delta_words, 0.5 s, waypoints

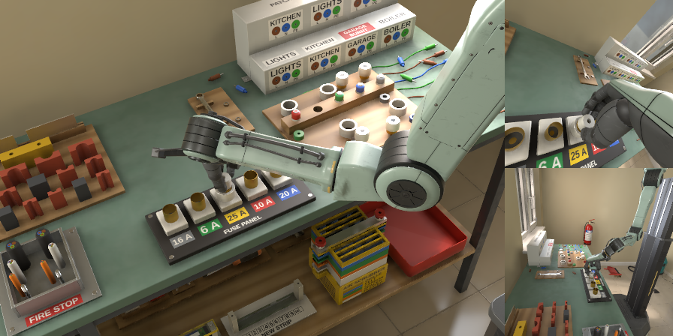R -119 892 848, -1 100 0, 19 0 98, 23, tips 15 35 148, 31 76 150, 8 78 150, -13 51 68. Base. Camera 975, -4 71 70, 100 6 0

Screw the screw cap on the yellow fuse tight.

R right 1 cw 44 close 17t512529490i497487496m499485494r500499500 B500500500
